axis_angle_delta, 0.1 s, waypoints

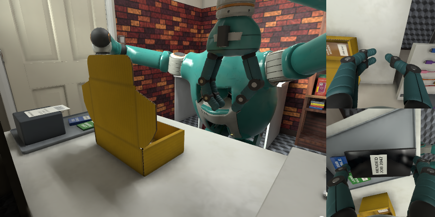R 485 -297 78, -2 0 -100, -97 26 2, 126, tips 0 -78 143, 12 77 144, -12 77 144. L 528 230 159, 0 1 -100, 1 100 1, 19, tips 0 19 145, 12 -18 146, -12 -18 147. Base. Camera 851 371 252, -69 -66 -30, -69 72 -2

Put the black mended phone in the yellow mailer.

right position: 1.6 5.4 0.7; rotation: 0.00 -0.01 -1.00 14.5; gripper: 12.4; thumb: 0.0 2.5 0.7; index: 0.0 -2.0 0.6; middle: 0.0 -2.0 0.6
left position: 0.1 0.0 0.0; rotation: -0.13 -0.16 0.98 0.4; gripper: 1.9; thumb: 0.0 0.0 0.0; index: 0.0 0.1 0.0; middle: 0.0 0.0 0.0
base: 0.0 0.0 0.0
